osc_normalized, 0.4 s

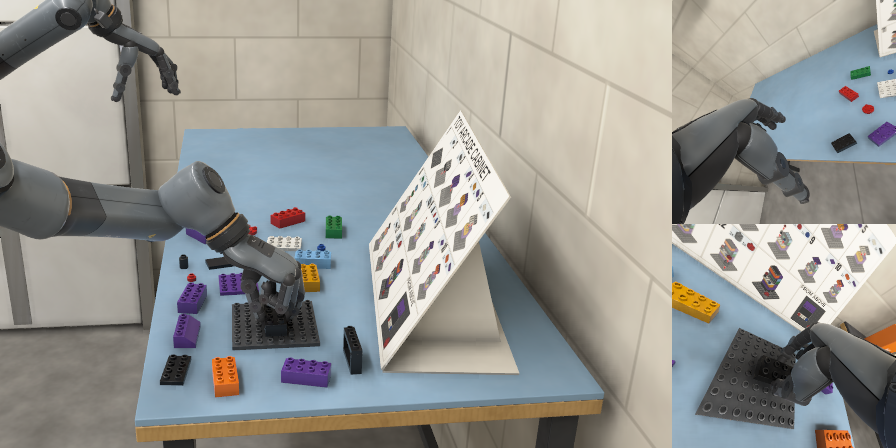R 457 -432 32, 1 -1 -100, 71 -71 1, 13, tips 17 25 123, 25 65 124, 6 45 64, -14 43 56. L 528 121 248, 0 0 -100, -100 0 0, 96, tips 17 13 122, 29 -106 123, 6 -107 125, -18 -107 121. Base. Camera -115 -1295 617, 57 72 -39, 79 -61 2

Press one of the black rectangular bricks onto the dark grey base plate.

[0.000, -0.009, -0.004, 0.000, 0.000, 0.000, 1.00, 0.000, 0.000, 0.000, 0.000, 0.000, 0.000, 0.000, 0.000, 0.000, 0.000, 0.000, 0.000, 0.000, 0.000, 0.000, 0.000, 0.000, 0.000, -1.00, 0.000, 0.000, 0.000, 0.000, 0.000, 0.000, 0.000, 0.000, 0.000, 0.000, 0.000, 0.000, 0.000, 0.000, 0.000]
